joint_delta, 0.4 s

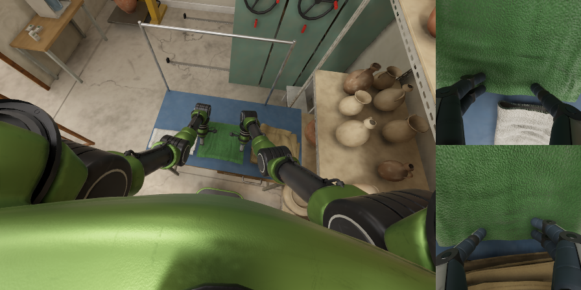R joints -17 25 38 10 -99 15, 488 -80 826, 5 0 -100, 100 0 5, 75, tips 0 -46 146, 12 45 147, -12 46 147. L joints -7 22 44 4 -102 6, 491 164 826, 6 0 -100, -100 0 -6, 76, tips 0 47 146, 12 -46 147, -12 -46 146. Torso joints 821. Base. Camera 89 9 1800, 35 6 -94, 16 -99 0

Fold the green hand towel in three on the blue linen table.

R504558374501554484501t500500500i500500500m500500500 L500547397499538497501t500500500i500500500m500500500 B500500500
